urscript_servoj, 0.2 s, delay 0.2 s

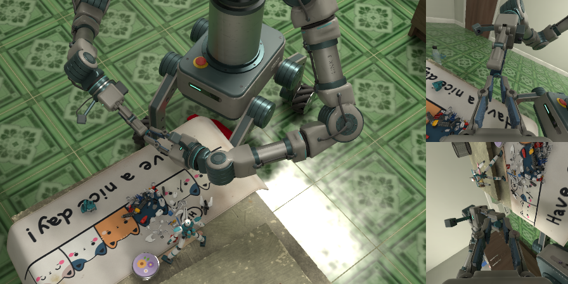R joints 40 26 -31 111 76 -63 57, 486 5 216, 8 88 -46, -35 -41 -84, 23. L joints 50 41 -50 98 123 -51 -72, 478 39 200, -5 -97 -22, -96 -1 28, 14. Torso joints 56. Camera 1209 637 1554, -49 -28 -83, -54 84 3
servoj([0.6981, 0.4473, -0.5382, 1.9410, 1.3258, -1.1075, 1.0012]) # right
rq_move(193) # right
servoj([0.8765, 0.7222, -0.8732, 1.7092, 2.1438, -0.8907, -1.2487]) # left
rq_move(218) # left
set_torso([0.056])

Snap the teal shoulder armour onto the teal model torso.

servoj([0.7028, 0.4354, -0.5509, 1.9294, 1.3170, -1.1057, 0.9966]) # right
rq_move(228) # left
